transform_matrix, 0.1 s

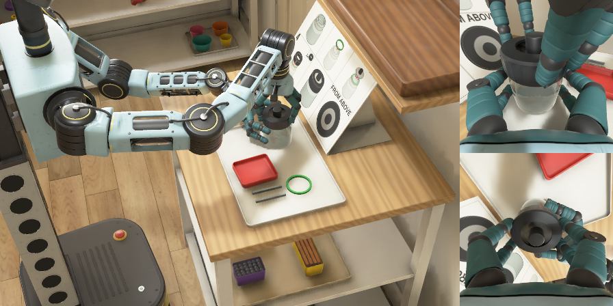R 590 -182 101, 0 0 -100, -85 53 0, 64, tips 19 -40 130, 19 40 131, -19 40 131, -19 -40 131. L 586 -178 48, 37 -90 -20, -92 -38 0, 66, tips 19 40 130, 19 -42 131, -19 -45 131, -19 43 132. Camera -4 -1359 1222, 26 67 -69, 92 -40 -5
right matrix: -0.528 -0.849 0.002 0.590 -0.849 0.528 -0.001 -0.182 0.000 -0.002 -1.000 0.101; gripper: 0.064; thumb: 0.019 -0.040 0.130; index: 0.019 0.040 0.131; middle: -0.019 0.040 0.131; ring: -0.019 -0.040 0.131
left matrix: 0.081 -0.924 0.374 0.586 -0.188 -0.382 -0.905 -0.178 0.979 0.003 -0.204 0.048; gripper: 0.066; thumb: 0.019 0.040 0.130; index: 0.019 -0.042 0.131; middle: -0.019 -0.045 0.131; ring: -0.019 0.043 0.132

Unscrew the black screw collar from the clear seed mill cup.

right matrix: 0.051 -0.999 0.001 0.589 -0.999 -0.051 0.001 -0.182 -0.001 -0.001 -1.000 0.102; gripper: 0.049; thumb: 0.018 -0.004 0.120; index: 0.019 -0.011 0.111; middle: -0.019 -0.012 0.110; ring: -0.019 0.012 0.110
left matrix: 0.082 -0.924 0.373 0.587 -0.186 -0.382 -0.905 -0.179 0.979 0.005 -0.203 0.047; gripper: 0.051; thumb: 0.018 0.007 0.123; index: 0.021 0.008 0.114; middle: -0.017 0.010 0.113; ring: -0.017 -0.008 0.113
